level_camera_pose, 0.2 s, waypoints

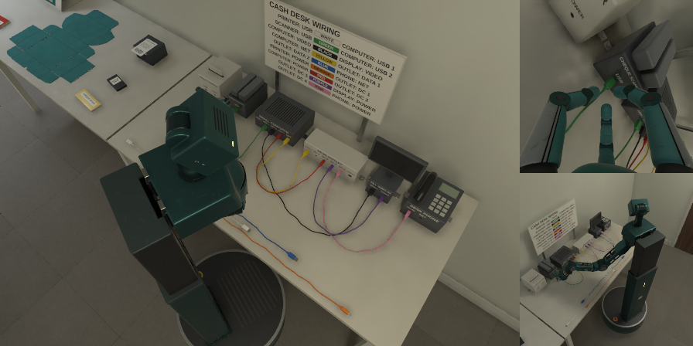R -181 1208 1084, 48 68 55, 88 -36 -31, 25, tips 0 -21 153, 18 11 153, -18 10 152. Base. Camera 1292, -2 85 53, 100 3 0
R455802521548568555588464469025t500500500i500500500m500500500 B500500500

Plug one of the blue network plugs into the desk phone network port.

R455802515548568555588464469028t500498500i501501500m499501500
